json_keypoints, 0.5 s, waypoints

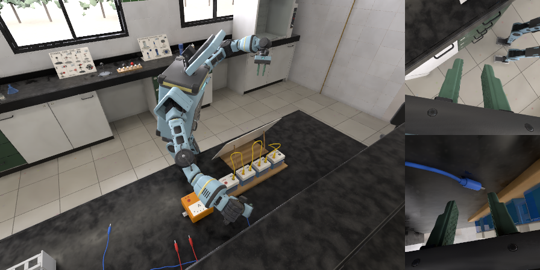R 470 -576 41, 30 66 -69, -92 40 -1, 40. L 482 292 364, -3 -49 -87, -100 5 0, 26. Base. Camera 416 -1178 956, -20 75 -63, 97 23 -3
{"right": {"points": [434.6, -655.8, 123.8, 498.0, -588.4, 41.6, 442.6, -564.2, 40.9]}, "left": {"points": [485.1, 350.9, 468.2, 459.1, 292.8, 363.9, 505.0, 290.4, 364.0]}, "base": [0.0, 0.0, 0.000]}

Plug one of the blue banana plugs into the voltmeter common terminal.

{"right": {"points": [415.2, -657.3, 94.0, 492.6, -591.1, 23.6, 441.2, -559.2, 23.0]}, "left": {"points": [485.2, 351.0, 467.9, 459.2, 292.9, 363.6, 505.1, 290.5, 363.6]}, "base": [0.1, 0.0, 0.000]}
